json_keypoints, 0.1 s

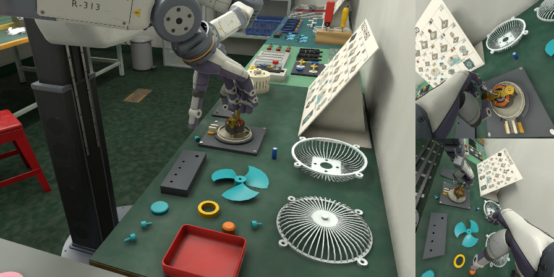R 458 -259 193, 0 -1 -100, 49 87 0, 96, tips 15 -12 123, 21 106 124, 4 106 125, -13 107 122, -28 104 102. L 430 34 65, -2 1 -100, -96 -26 2, 4, tips 16 -33 106, 21 -60 108, 6 -44 74, -10 -41 66, -22 -40 59. Base. Camera 628 -820 459, -28 83 -48, 95 32 0
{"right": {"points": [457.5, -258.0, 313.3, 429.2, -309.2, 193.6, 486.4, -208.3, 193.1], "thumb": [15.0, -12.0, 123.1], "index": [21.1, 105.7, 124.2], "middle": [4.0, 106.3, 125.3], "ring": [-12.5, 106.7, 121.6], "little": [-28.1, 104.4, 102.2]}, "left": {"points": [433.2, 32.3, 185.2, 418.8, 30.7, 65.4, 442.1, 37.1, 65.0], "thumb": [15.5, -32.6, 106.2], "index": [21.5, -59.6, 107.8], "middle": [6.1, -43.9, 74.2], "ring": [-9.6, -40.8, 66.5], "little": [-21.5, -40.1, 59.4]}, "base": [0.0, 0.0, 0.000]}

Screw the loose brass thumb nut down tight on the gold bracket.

{"right": {"points": [457.9, -258.1, 313.0, 429.6, -309.4, 193.3, 486.8, -208.5, 192.7]}, "left": {"points": [433.7, 32.4, 184.5, 421.2, 31.3, 64.7, 440.5, 36.6, 64.3], "thumb": [11.8, -37.3, 104.2], "index": [24.5, -53.6, 105.8], "middle": [6.1, -43.9, 74.3], "ring": [-9.6, -40.8, 66.6], "little": [-21.4, -40.1, 59.5]}, "base": [0.0, 0.1, 0.000]}
